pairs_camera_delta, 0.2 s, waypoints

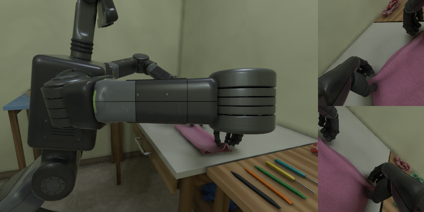R 251 141 700, 4 95 30, 88 -18 44, 29, tips 15 25 124, 21 68 125, 4 68 125, -12 69 122, -27 71 109. L 186 87 887, 5 96 28, -99 9 -13, 28, tips 15 -25 124, 21 -68 125, 4 -69 125, -12 -69 122, -28 -71 109. Base. Camera 1139, 4 -96 -26

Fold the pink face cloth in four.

R: position x=+0 y=-8 z=-2 rotation rx=+0.3 ry=+0.2 rz=-0.8 grip=+1 thumb thumb_x=+0 thumb_y=+0 thumb_z=+0 index index_x=+0 index_y=+0 index_z=+0 middle middle_x=+0 middle_y=+0 middle_z=+0 ring ring_x=+0 ring_y=+0 ring_z=+0 little little_x=+0 little_y=+0 little_z=+0 | L: position x=+0 y=-6 z=-2 rotation rx=-0.1 ry=+0.1 rz=-0.8 grip=+1 thumb thumb_x=+0 thumb_y=+1 thumb_z=+0 index index_x=+0 index_y=+0 index_z=+0 ring ring_x=+0 ring_y=+0 ring_z=+0 little little_x=+0 little_y=+0 little_z=+0 | base forward=+0 left=+0 turn_left=+0.0
